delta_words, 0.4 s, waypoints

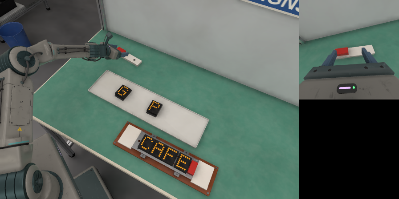R -134 825 865, 52 57 64, 77 0 -64, 80. Base. Camera 900, 3 84 55, 100 -4 0

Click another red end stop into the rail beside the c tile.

R left 17 down 7 away 34 ccw 4 B500500500
